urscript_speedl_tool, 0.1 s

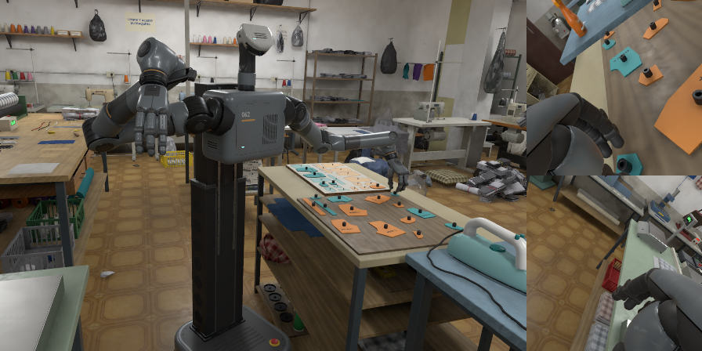R -231 184 871, 0 100 0, 13 0 -99, 96, tips 17 -13 122, 29 106 123, 6 107 125, -18 107 121. L 649 538 1735, 0 100 -1, -50 0 87, 27, tips 17 -25 123, 26 -69 125, 6 -69 125, -13 -41 66. Base. Camera 583, 1 28 96, 100 -4 0

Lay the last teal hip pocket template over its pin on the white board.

speedl(in_tool([0.000, 0.000, 0.000, 0.00, 0.00, 0.00]), a=5) # right
rq_move(0) # right
set_thumb([0.000, 0.000, 0.000]) # right
set_index([0.000, 0.000, 0.000]) # right
set_middle([0.000, 0.000, 0.000]) # right
set_ring([0.000, 0.000, 0.000]) # right
speedl(in_tool([0.000, -0.001, 0.021, 0.00, 0.00, 0.00]), a=5) # left
rq_move(187) # left
set_thumb([0.000, -0.025, 0.000]) # left
set_index([0.000, 0.030, 0.000]) # left
set_middle([0.000, 0.025, 0.000]) # left
set_ring([0.000, 0.000, 0.000]) # left
set_base([0.000, 0.000, 0.00])
